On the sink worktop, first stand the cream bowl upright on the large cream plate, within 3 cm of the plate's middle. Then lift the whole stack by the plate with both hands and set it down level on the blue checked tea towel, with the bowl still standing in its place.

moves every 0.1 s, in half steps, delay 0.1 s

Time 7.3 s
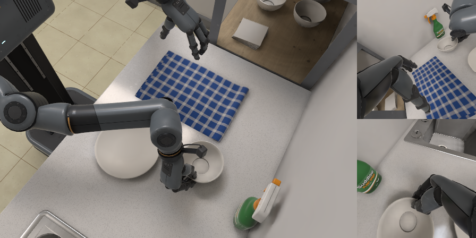C564 R517701299556582513454544423000t517538623i524552625m506554624r487550622e413658330 L508660385500600500415500552096t517513622i529394623m506393625r482393621e476660475

R500478500t503521491i499486494m500494497
R500466500501502497500t504522490i499485493e498486488
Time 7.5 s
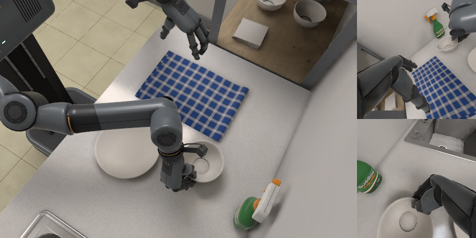C564 R517699299556582513454544423000t517538623i524552625m506554624r487549621e413658330 L508660385500600500415500552096t517513622i529394623m506393625r482393621e476660475

R498458501t503521492i499485494r500496498
R497462499t504524489i499484493m500493497
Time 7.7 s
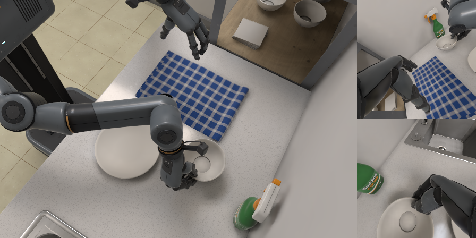C564 R517694299557581513454544423000t517538623i524552625m506553624r487549621e413656328 L508660385500600500415500552096t517513622i529394623m506393625r482393621e476660475

R498474501t504527488i499482492
R500486500t505530485i498481490m500492496r500495498
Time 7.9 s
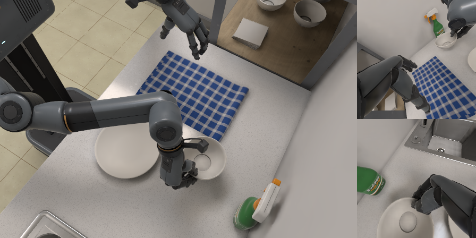C564 R517691299557581513454544423000t517538623i524552625m506553624r487549621e413655328 L508660385500600500415500552096t517513622i529394623m506393625r482393621e476660475

R500494500
Ri498481491
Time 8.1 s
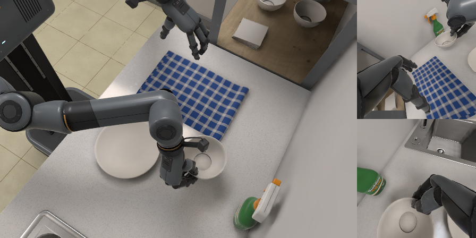C564 R517691299557581513454544423000t517538623i524552625m506553624r487549621e413655328 L508660385500600500415500552096t517513622i529394623m506393625r482393621e476660475

hold
R496498500 Lt500498501i500502501m500503500r500503500
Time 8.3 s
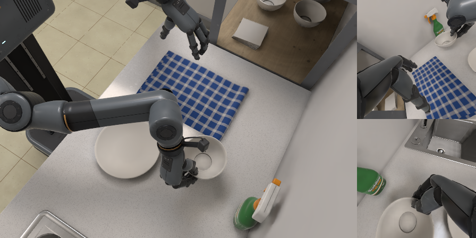C564 R517691299557581513454544423000t517539623i524552625m506553624r487549621e413655328 L508660385500600500415500552096t517513622i529394623m506393625r482393621e476660475

R478494505500498500500 L495504496499494503500t500492502i499508501m500508500r501508500
R456490511500494500500 L491508489498486505500t500489501i499511501m500512500r501512500
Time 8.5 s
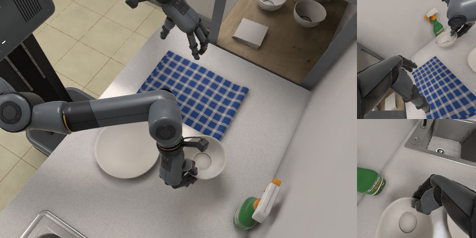C564 R515690300557581513455544423000t517539623i524552625m506553624r487548621e411656326 L507660385499600499414499550096t517510623i529398625m506397625r482397621e476660474

R427488513500492500500 L487512480497478511500t500490501i499511500m500512500r501512500e506494478
R404488517500492500500 L484516475497472515500t500489500i499510500m500511500r501511500e510480481
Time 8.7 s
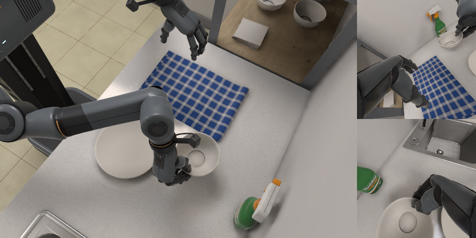C564 R508689301557581514457544421000t517539623i524552625m506553624r487548621e404662320 L506661383495600498410496543080t517502624i528406625m506405625r483405621e476660472

R394492520501490502500 L483518473497468515500t500492501i500504501m500502500r501506500e511474483
R394496522501488502500e413542454 L485518474496468514500t500499500i500502500m500501500r500501500e514466488
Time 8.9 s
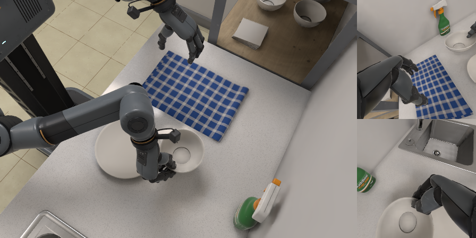C564 R496688303556581516460543419000t517539623i524552625m506553624r487548621e394668314 L504664379489599496406490532070t517496624i527410625m506410625r484411621e478657470

R393498525501488502500e412538462 L486518476494468515500t500499500m500501500r500501500e510462490
R394500524501490502500e415534470 L485518476495468516500t500488500i499507500m500505500e508466486
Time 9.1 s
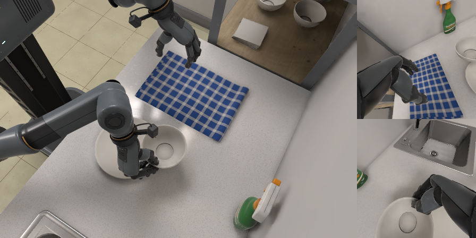C564 R485688306555581518463543418000t517539623i524552625m506553624r487548621e384672309 L502666376484598493403486520070t517496624i527411625m506409625r484410621e479653469

R400506521501490502500 L484518475495468516500t500500499i500501500m500502500e508468482
R408516519501490502500 L484518472495468516500t500498500i500503500m500502500e507468480
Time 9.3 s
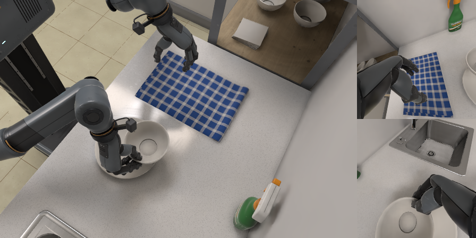C564 R474689309554582519466543416000t517539623i524552625m506553624r487548621e375676307 L500668374479597489402479508060t517490624i527414625m506412625r484411621e480649467

R434534514 L485520474495468516500t500505500i500498500e506470478
R462548510501498502500 L485518476496470514500t500502500e504478479
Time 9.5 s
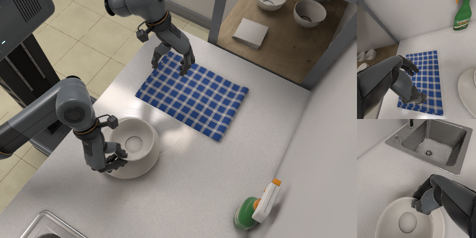C564 R466692311554582521468542415000t517539623i524552625m506553624r487548621e367679306 L498670370474595485404473496063t517493624i527414625m506412625r484412621e480646464

R484542504 L490514483497476511500e503484485
R495530503 L494510490498484508500e502488487
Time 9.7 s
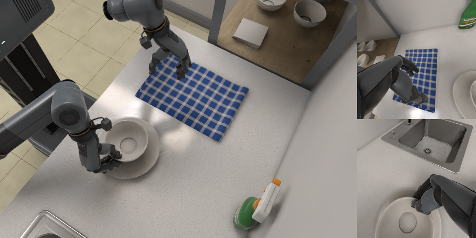C564 R464697311553582521468542415000t517539623i524552625m506553624r487548621e364680306 L497672368472594481406469487065t517494624i527413625m506412625r484412621e481644462

R498514501 L495504496m500499500e501494497
L497500499498498501500
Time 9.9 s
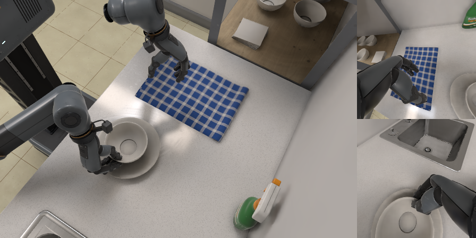C564 R464699311553582521468542415000t517539623i524552625m506553624r487548621e363681307 L497672367471593480407467484066t517494624i527412625m506412625r484412621e481643462

hold
R500498500 L500500500500500500500
